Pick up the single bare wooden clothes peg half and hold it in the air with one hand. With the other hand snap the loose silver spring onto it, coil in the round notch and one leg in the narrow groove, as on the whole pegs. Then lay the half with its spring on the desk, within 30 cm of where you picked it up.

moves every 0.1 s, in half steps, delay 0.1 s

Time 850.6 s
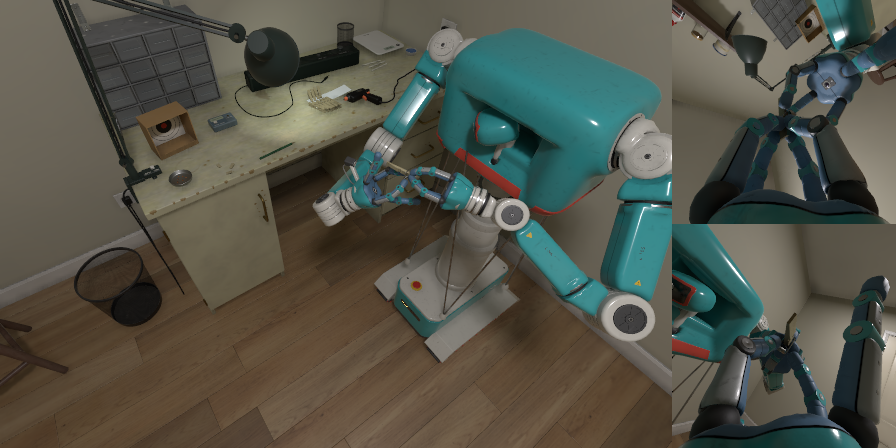C550 R540635404579439492496508400012t500488623i593500612m500513622r404500609e537665470 L546633402410491543496599513003t500508623i506500622m500491623r495500623e646664336

R499496503500492504500i502500498 Lt498477482i471496474m496536467r535496466
R497496503500494504500i502500498 Lt498477482i471496474m496536467r535496466
R499498503501496502500i502500498 Lt498477483i471496474m496536467r535496466
R499496503501498502500 Lt498477483i471496474m496536467r535496466
Ri503500497 Lt498477483i471496474m496536467r535496466
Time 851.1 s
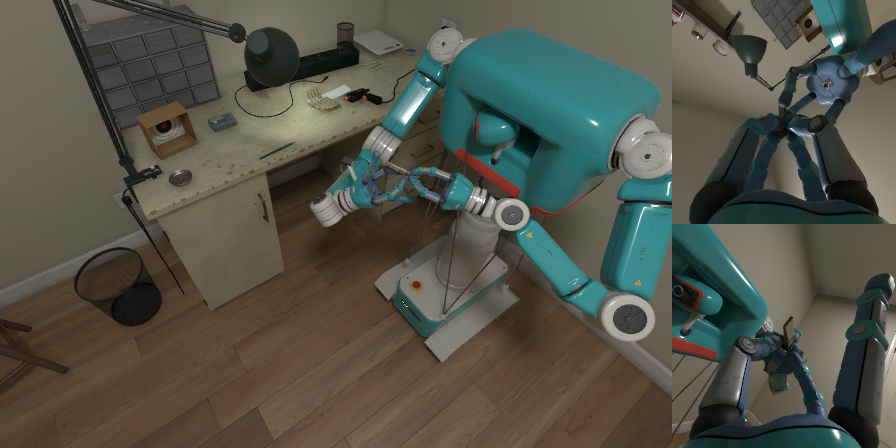C550 R540635404580441495500508400013t500487623i594500611m500513623r405500609e536663468 L546633402410491543496599513003t500508622i506500622m500491623r495500623e646664336

R500496504i502500498 Lt498477483i471496474m496536467r535496466
R500498504501500502500 Lt498477483i471496474m496536467r535496466
Lt498477483i471496474m496536467r535496466
Ri502500498 Lt498477483i471496475m496536467r535496466
Lt498477483i471496475m496536467r535496466
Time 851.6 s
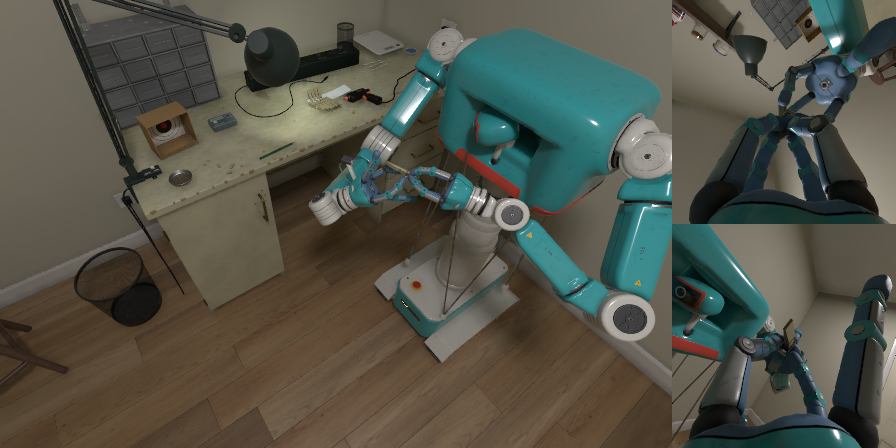C550 R539635405581442495500509400013t500487623i593500612m500513623r405500609e535663469 L546633402410491543496599513003t500508622i506500622m500491623r495500623e646664336

Lt498477483i471496475m496536467r535496466
Ri502500498 Lt498477483i471496475m496536467r535496466
Lt498477483i471496475m496536467r535496466
Ri502500498 Lt498477483i471496475m496536467r535496466
Lt498477483i471496475m496536467r535496466
Lt498477483i471496475m496536467r535496466
R503496501498500501500 Lt498477483i471496475m496536467r535496466
R504498499 Lt498477483i471496475m496536467r535496466
R506498498 Lt498477483i471496475m496536467r535496466
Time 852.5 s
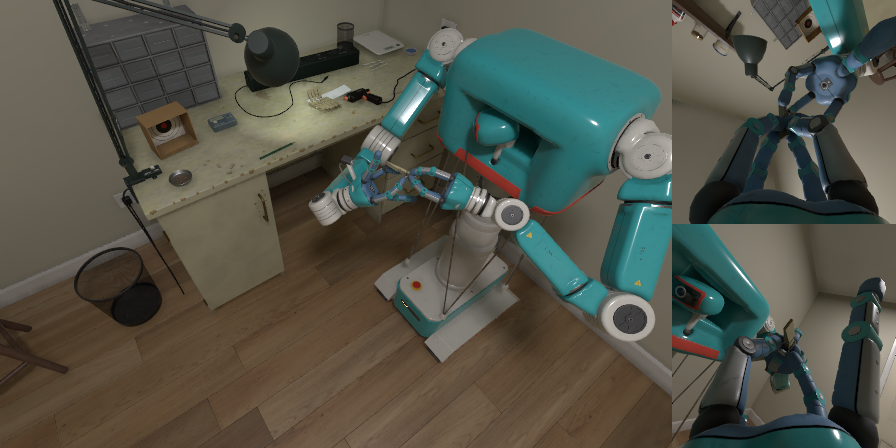C550 R539635405581442496500508400013t500487623i590500614m500513623r405500609e535663469 L546633402410491543496599513003t500508622i506500622m500491623r495500623e646664336

R508498499 Lt498477483i471496475m496536467r535496466
R508496504 Lt498477483i471496475m496536467r535496466
R503496508 Lt498477483i471496475m496536467r535496466
R499496509 Lt498477483i471496475m496536467r535496466
R498496507 Lt498477483i471496475m496536467r535496466
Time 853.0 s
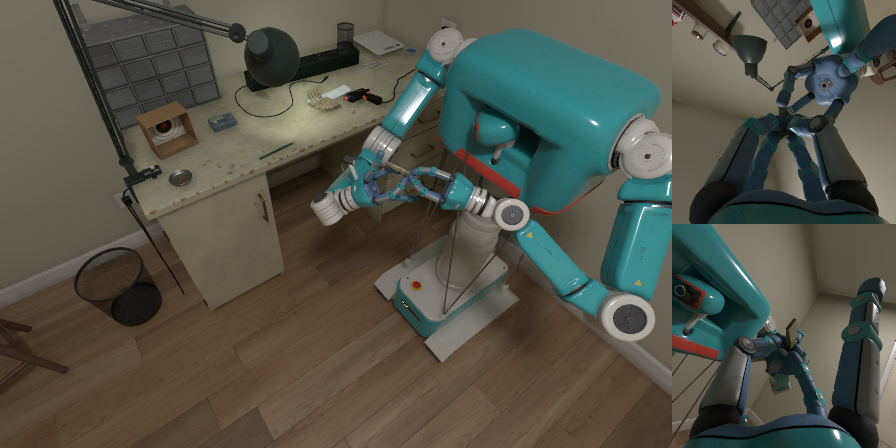C550 R540635405581442496500508400013t500487623i590500614m500513623r405500609e536664470 L546633402410491543496599513003t500508622i506500622m500491623r495500623e646664336

R498496507 Lt498477483i471496475m496536467r535496466
R496498506 Lt498477483i471496475m496536467r535496466
Lt498477483i471496475m496536467r535496466
Lt498477483i471496475m496536467r535496466
R502496499 Lt498477483i471496475m496536467r535496466
